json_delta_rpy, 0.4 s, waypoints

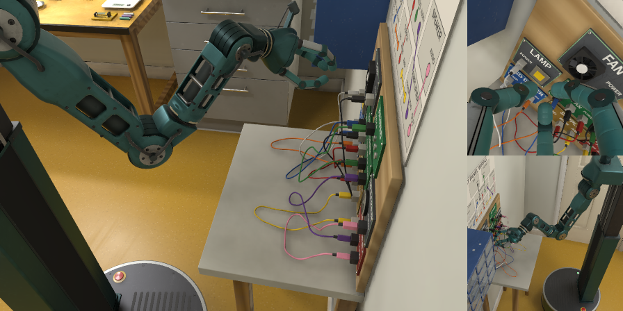R 598 223 263, 87 3 -49, 7 -99 7, 20, tips 0 -19 152, 15 9 152, -16 9 152. Camera 447 -539 746, -6 72 -69, 100 3 -6

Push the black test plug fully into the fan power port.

{"arm": {"position": {"x": 12.5, "y": -83.8, "z": 33.2}, "rotation": {"roll": -9.9, "pitch": 2.4, "yaw": -0.6}, "grip": 0.15, "thumb": {"thumb_x": 0.0, "thumb_y": -0.5, "thumb_z": 0.2}, "index": {"index_x": 1.9, "index_y": 0.6, "index_z": 1.0}, "middle": {"middle_x": -1.0, "middle_y": 0.4, "middle_z": 0.6}}}
